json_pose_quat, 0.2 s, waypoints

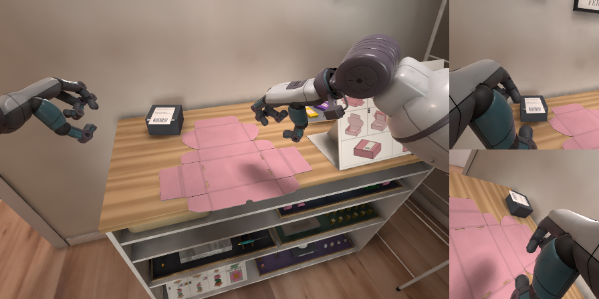R 700 -134 172, 19 2 -98, 62 77 14, 27, tips 24 25 134, 25 91 135, 9 54 93. L 663 302 232, 39 -54 -75, -92 -21 -33, 27, tips 24 -25 134, 25 -91 135, 9 -54 92. Base. Head 0 41. Camera 228 0 513, 76 0 -65, 0 -100 0
{"right": {"position": [0.700, -0.134, 0.172], "rotation": [0.089, 0.337, 0.936, 0.043], "gripper": 0.027, "thumb": [0.024, 0.025, 0.134], "index": [0.025, 0.091, 0.135], "middle": [0.009, 0.054, 0.093]}, "left": {"position": [0.663, 0.302, 0.232], "rotation": [0.075, 0.694, -0.626, 0.349], "gripper": 0.027, "thumb": [0.024, -0.025, 0.134], "index": [0.025, -0.091, 0.135], "middle": [0.009, -0.054, 0.092]}, "base": [0.000, 0.000, 0.000], "head": [0.000, 0.714]}

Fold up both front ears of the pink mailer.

{"right": {"position": [0.687, -0.163, 0.117], "rotation": [0.079, 0.227, 0.968, 0.064], "gripper": 0.028, "thumb": [0.025, 0.025, 0.133], "index": [0.025, 0.092, 0.135], "middle": [0.009, 0.054, 0.092]}, "left": {"position": [0.671, 0.224, 0.183], "rotation": [0.003, 0.633, -0.684, 0.363], "gripper": 0.028, "thumb": [0.024, -0.025, 0.133], "index": [0.024, -0.092, 0.135], "middle": [0.009, -0.054, 0.093]}, "base": [0.000, -0.001, 0.000], "head": [0.011, 0.712]}
